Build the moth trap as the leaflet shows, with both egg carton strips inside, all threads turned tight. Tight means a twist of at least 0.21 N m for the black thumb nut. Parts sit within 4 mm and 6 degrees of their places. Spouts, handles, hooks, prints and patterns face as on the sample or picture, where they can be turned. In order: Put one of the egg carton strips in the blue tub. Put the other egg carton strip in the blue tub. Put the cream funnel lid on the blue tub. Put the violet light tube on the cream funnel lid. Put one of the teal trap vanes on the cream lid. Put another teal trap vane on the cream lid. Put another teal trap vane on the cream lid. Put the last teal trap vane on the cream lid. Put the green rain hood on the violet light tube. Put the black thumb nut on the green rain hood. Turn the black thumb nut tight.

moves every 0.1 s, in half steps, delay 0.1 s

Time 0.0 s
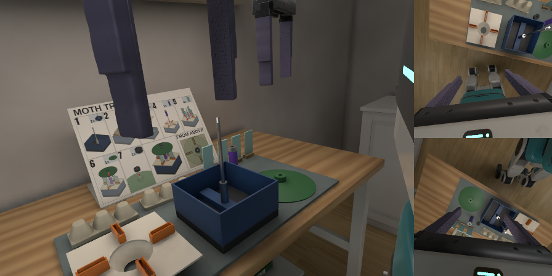C518 R540516389500600500448500415128e613466382 L499514310500600500552500586128e460458247

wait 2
R501500503500502500500
R504502506499504502500
R505502512498506504500e510508498
R508504515498508504500e513508497
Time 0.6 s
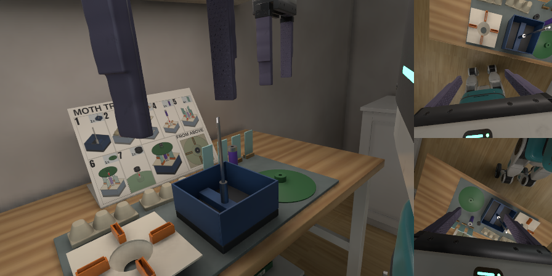C518 R540517389500600500447500415128e613467382 L499514310500600500552500586128e460458247

R509504518497510505500e517512497
R509508522496512507500e519516498
R510510525496514507500e519518498
R512512526496514507500e521522499
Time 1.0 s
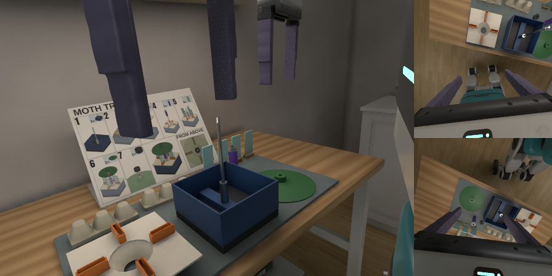C518 R542518394494600497440494420128e617470382 L499513310500600500552500586128e460459247

R512516529496516509500e522528500
R512520529494516508500e520532501
R510524530494516508500e517534502
R507526530493516510500e517536502
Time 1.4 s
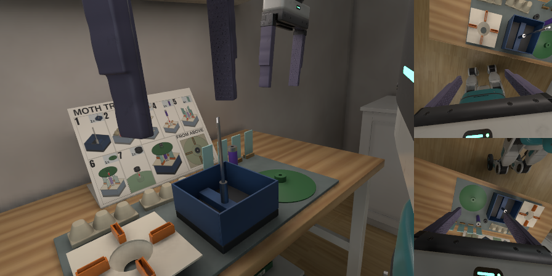C518 R545522400487599494431487428128e621476382 L499514310500600500552500586128e460459247

R505530530491516509500e516538504
R502536528491516509500e507540508
R496540525491514509500e504544509
R491540522489512508500e499544511
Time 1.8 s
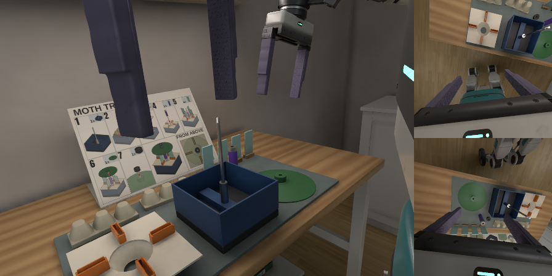C518 R545529406479597489425477438128e624485383 L499513310500600500552500586128e460458247

R486542520490510506500e494542513
R480544517493508505500e487542516
R472544515494506504500e483536516
R469542513494506504500e478530518
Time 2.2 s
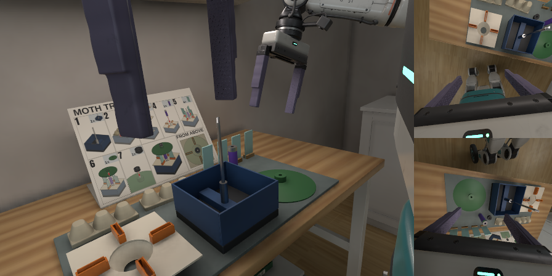C518 R542537410474595484422469445128e623494385 L499513310500600500552500586128e460459247

R465540512496504500500
R461536512498502499500
R459534511e466518519
R461530512501500498500e467504517 Le498494499
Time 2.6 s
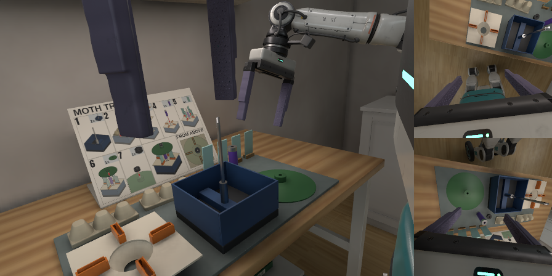C518 R535546413472594481421467449128e617501390 L499513310500600500552500586128e460459247

R462524512504500497500e465498516
R458518517507498495500e460494518 Le501498498
R462514517510498494500e461490516 Le502498496
R470508519510500494500e467486512 Le502500496
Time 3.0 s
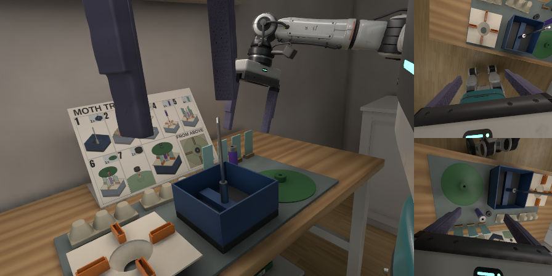C518 R525551416475596484420471447128e609502393 L499514310500600500552500586128e460458247

R475506523511500492500e468482511 Le499506502
R478500527513500493500e470478507
R484496528515502492500e475476505
R487490529515502492500e479472503
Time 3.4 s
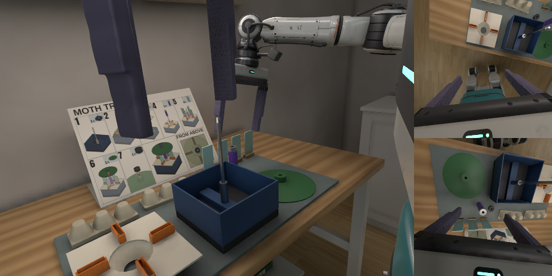C518 R520552421481598492419480445128e601498396 L499514310500600500552500586128e460458247

R491488531514502494500e481472502
R495486533514502494500e484476501
R498486530514502494500e487478500
R502484528514504494500e490474497
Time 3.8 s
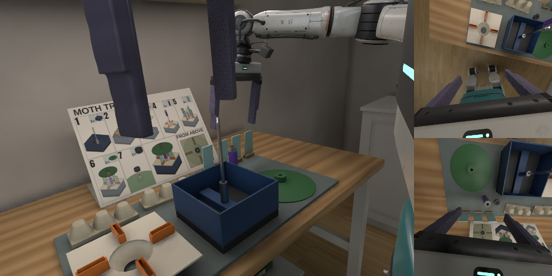C518 R518549428486599503417490445128e597492396 L499513310500600500552500586128e460458247

R503484526512504495500e493476496
R502484523511502496500e495482497
R504488520508502497500e496486498
R504490515505502498500e496488498
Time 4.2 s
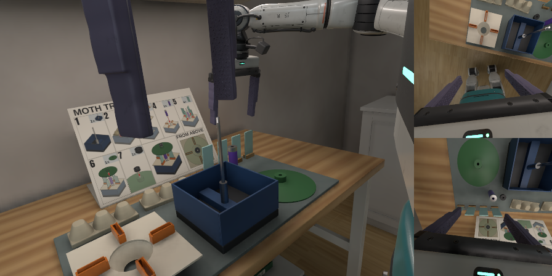C518 R519546433489599511416497446128e595487396 L499513310500600500552500586128e460458247

R504492511505502498500e496492500
R501494507e498494499
hold
R500500500
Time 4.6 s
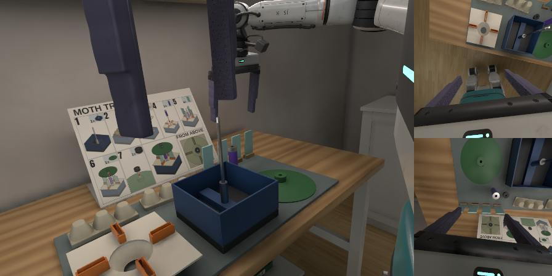C518 R519545436491598515415500447128e594485396 L499514310500600500552500586128e460458247

hold
hold
R488506492500500500460
R474512485500500500460
R451520473500500500460
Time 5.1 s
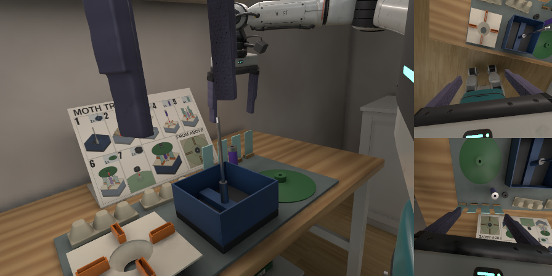C518 R518545434491598515415500447128e594485396 L499513310500600500552500586128e460458247

R430530460
R418536454500500500460
R412538451500498500460
R413538450499498502468
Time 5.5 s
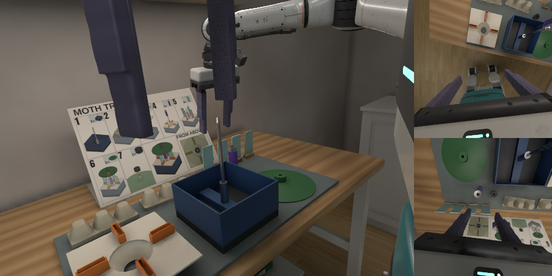C518 R502552426491598515415500447061e583483396 L499513310500600500552500586128e460458247

R413538450499500502500e421494492
R412540451
R414542452
R417546452
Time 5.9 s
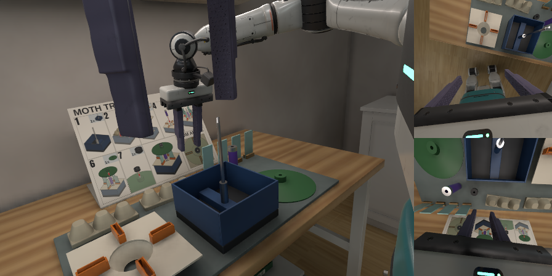C518 R485560416491599515415500447039e565482395 L499513310500600500552500586128e460458247

R420546455
R439548465
R462548478
R482532491
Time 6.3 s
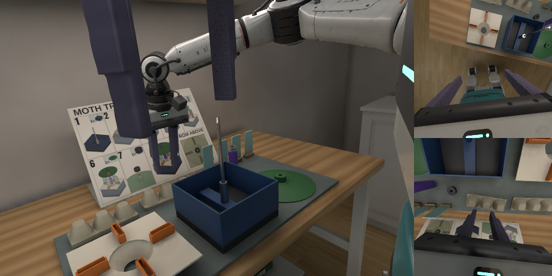C518 R468571406491599514415500447039e548487390 L499514310500600500552500586128e460458247

R495516497
hold
hold
hold
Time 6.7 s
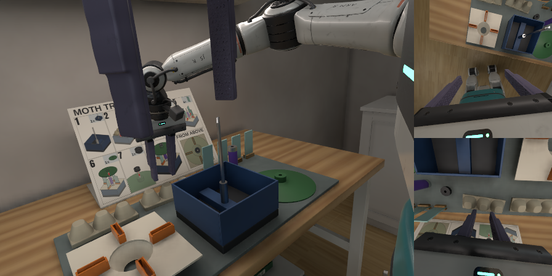C518 R467575406491598515415500447039e545489389 L499513310500600500552500586128e460458247

R501508503
R501518503
R503528504
R501532503
R501528503
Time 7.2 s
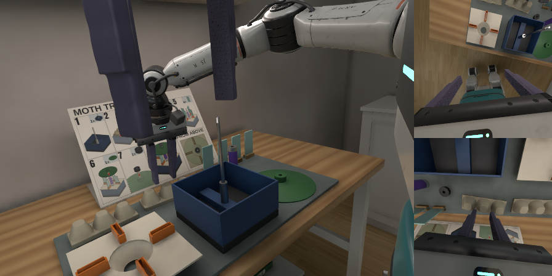C518 R467578406491599514415500447039e545491390 L499514310500600500552500586128e460458247

R500520500
R500510500
hold
hold
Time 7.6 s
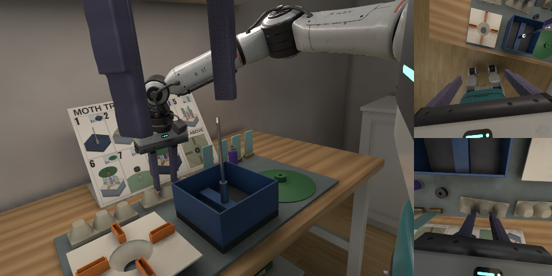C518 R467583406491598515415500447039e545493390 L499513310500600500552500586128e460458247

R500500500500500500497
hold
hold
R500500500500500500497
hold
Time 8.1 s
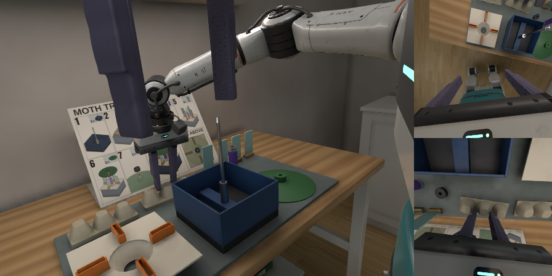C518 R467583406491598515415500447036e545493390 L499513310500600500552500586128e460458247

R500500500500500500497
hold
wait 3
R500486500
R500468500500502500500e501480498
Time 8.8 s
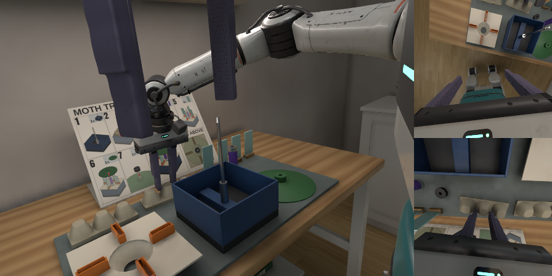C518 R467582406491598515415500447033e545493390 L499514310500600500552500586128e460458247

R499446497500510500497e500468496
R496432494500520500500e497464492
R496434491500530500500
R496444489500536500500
